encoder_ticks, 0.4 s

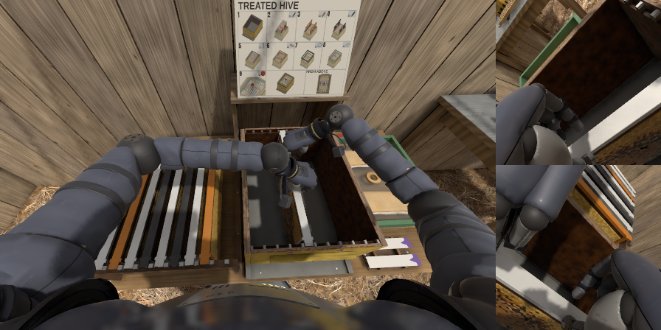R joints 45 38 -45 89 83 -76 -63, 543 -161 271, 14 0 -99, -5 100 0, 12, tips 15 28 123, 16 65 125, 6 45 63, -10 43 56, -22 42 51. L joints 70 7 -93 99 57 -52 7, 404 -166 271, 14 1 -99, -5 100 0, 16, tips 14 -25 124, 16 -68 125, 7 -44 69, -10 -41 63, -22 -40 56. Torso joints 670. Base. Head 0 54. Camera 123 -1 803, 58 0 -81, 0 -100 0
2559,2482,1540,3056,2998,1187,1330,12,15,28,123,16,65,125,6,45,63,-10,43,56,-22,42,51,2840,2133,990,3170,2699,1462,2123,16,14,-25,124,16,-68,125,7,-44,69,-10,-41,63,-22,-40,56,670,0,0,2048,2049,2666

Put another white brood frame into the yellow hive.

2591,2416,1508,3103,2942,1181,1447,15,15,25,124,15,68,125,6,43,72,-10,40,64,-22,39,58,2867,2264,998,3312,2719,1449,2128,16,15,-25,123,15,-68,125,6,-44,73,-10,-41,65,-22,-40,58,670,0,0,2048,2048,2666
